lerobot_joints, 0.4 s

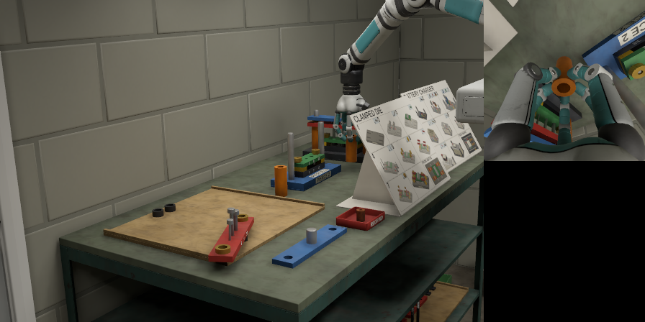R joints 26 64 64 0 51 -26, 669 -300 115, 0 0 -100, 100 0 0, 31, tips 0 -23 147, 20 -7 146, 13 19 147, -14 20 147, -23 -7 147. Torso joints 863. Base. Camera -247 1588 544, 58 -78 -23, -81 -58 -4
{"j1.pos": 26.3, "j2.pos": 64.1, "j3.pos": 64.3, "j4.pos": 0.0, "j5.pos": 51.4, "j6.pos": -26.3, "grip.pos": 19, "thumb_x.pos": 0.0, "thumb_y.pos": -23.1, "thumb_z.pos": 147.0, "index_x.pos": 20.4, "index_y.pos": -7.0, "index_z.pos": 146.2, "middle_x.pos": 13.1, "middle_y.pos": 18.6, "middle_z.pos": 146.6, "ring_x.pos": -13.7, "ring_y.pos": 20.1, "ring_z.pos": 146.8, "little_x.pos": -22.9, "little_y.pos": -7.1, "little_z.pos": 146.7, "t1.pos": 863.1, "forward.pos": 0.0, "left.pos": 0.0, "turn_left.pos": 0.0}

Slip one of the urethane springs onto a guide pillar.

{"j1.pos": 24.7, "j2.pos": 57.5, "j3.pos": 64.3, "j4.pos": 0.0, "j5.pos": 58.1, "j6.pos": -24.7, "grip.pos": 10, "thumb_x.pos": 0.0, "thumb_y.pos": -8.9, "thumb_z.pos": 139.9, "index_x.pos": 4.3, "index_y.pos": -1.1, "index_z.pos": 136.8, "middle_x.pos": 1.6, "middle_y.pos": 3.0, "middle_z.pos": 136.7, "ring_x.pos": -3.4, "ring_y.pos": 2.3, "ring_z.pos": 136.7, "little_x.pos": -3.5, "little_y.pos": -1.4, "little_z.pos": 136.6, "t1.pos": 863.1, "forward.pos": 0.0, "left.pos": 0.0, "turn_left.pos": 0.0}
